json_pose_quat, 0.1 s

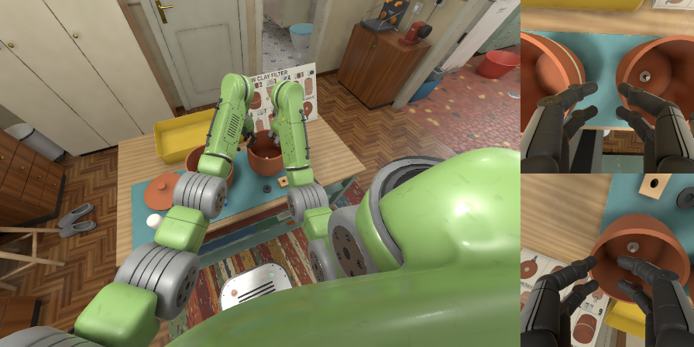R 565 -312 202, 26 -15 -95, -29 93 -23, 25, tips 18 -20 147, 18 21 146, -18 21 146, -18 -20 146. L 590 -146 205, 11 0 -99, 2 -100 0, 25, tips 18 21 146, 18 -20 147, -18 -21 146, -18 20 147. Base. Camera 99 -28 760, 50 -20 -84, -38 -93 0
{"right": {"position": [0.565, -0.312, 0.202], "rotation": [0.116, -0.162, 0.975, -0.097], "gripper": 0.025, "thumb": [0.018, -0.020, 0.147], "index": [0.018, 0.021, 0.146], "middle": [-0.018, 0.021, 0.146], "ring": [-0.018, -0.020, 0.146]}, "left": {"position": [0.590, -0.146, 0.205], "rotation": [0.001, 0.998, 0.008, 0.054], "gripper": 0.025, "thumb": [0.018, 0.021, 0.146], "index": [0.018, -0.020, 0.147], "middle": [-0.018, -0.021, 0.146], "ring": [-0.018, 0.020, 0.147]}, "base": [0.000, 0.000, 0.000]}

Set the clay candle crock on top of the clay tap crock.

{"right": {"position": [0.591, -0.346, 0.197], "rotation": [0.082, -0.016, 0.996, -0.009], "gripper": 0.026}, "left": {"position": [0.592, -0.175, 0.192], "rotation": [0.003, 0.997, 0.004, 0.072], "middle": [-0.018, -0.021, 0.147]}}
